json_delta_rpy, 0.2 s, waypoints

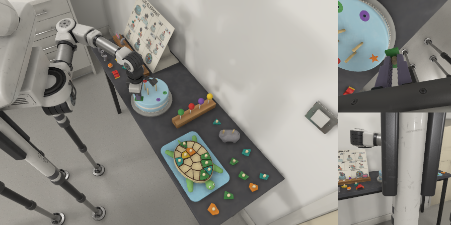R 536 116 938, 0 0 -100, -24 -97 0, 11. Base. Camera 567 -597 1828, 9 56 -83, 99 -16 0

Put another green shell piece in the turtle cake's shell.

{"arm": {"position": {"x": 34.3, "y": -65.2, "z": -2.1}, "rotation": {"roll": -0.2, "pitch": 0.1, "yaw": 16.5}, "grip": 0.00}}
